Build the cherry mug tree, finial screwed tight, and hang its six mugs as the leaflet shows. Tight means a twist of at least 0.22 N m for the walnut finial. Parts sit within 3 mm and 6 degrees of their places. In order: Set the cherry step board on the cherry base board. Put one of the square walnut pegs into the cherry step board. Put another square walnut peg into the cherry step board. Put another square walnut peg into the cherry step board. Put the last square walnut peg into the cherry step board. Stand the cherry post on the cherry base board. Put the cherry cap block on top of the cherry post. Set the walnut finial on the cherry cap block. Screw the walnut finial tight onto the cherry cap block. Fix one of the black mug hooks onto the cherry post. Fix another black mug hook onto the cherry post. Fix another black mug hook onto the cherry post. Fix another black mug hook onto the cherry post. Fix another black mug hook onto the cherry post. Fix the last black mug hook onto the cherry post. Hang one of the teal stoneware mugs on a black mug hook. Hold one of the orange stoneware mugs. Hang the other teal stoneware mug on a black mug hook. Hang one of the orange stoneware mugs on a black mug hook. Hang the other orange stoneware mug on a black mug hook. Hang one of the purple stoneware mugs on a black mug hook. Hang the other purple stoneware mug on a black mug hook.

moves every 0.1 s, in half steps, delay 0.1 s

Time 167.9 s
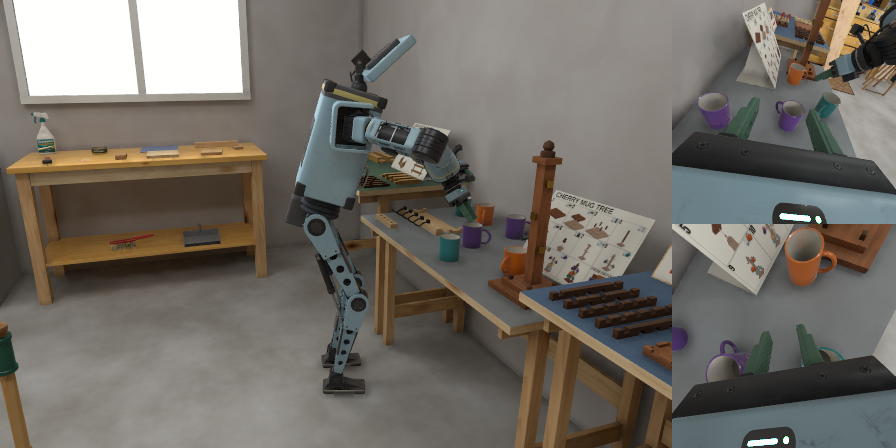C517 R628645711553579470450500413035e579568660 L642621784529531409405500470066e572599888

R457524615500466500500e544528557
R456524613500466500500e545530563
R454524614500468500500e542534571
R457522615500468500500e538534577
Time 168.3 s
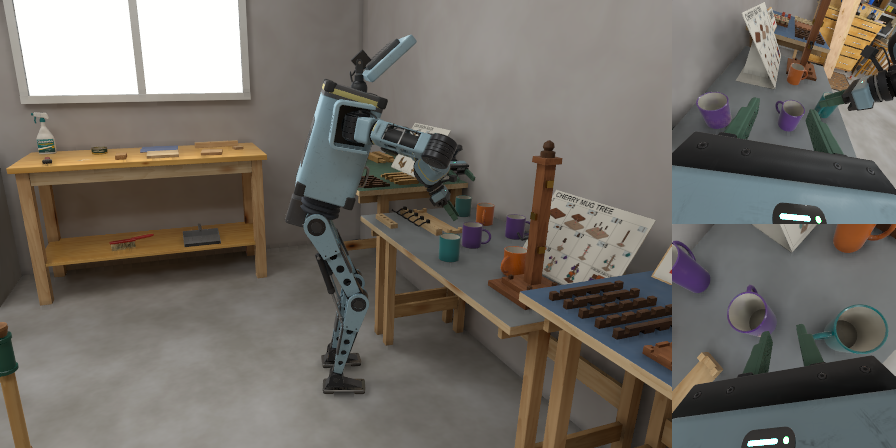C517 R618651736559579484474500404035e589575674 L642621784529531409405500470066e572599888

R457522615502466499500e537532582
R455526616500466500500e532534587
R455522616500466500500e525534590
R455522616500466500500e518532593
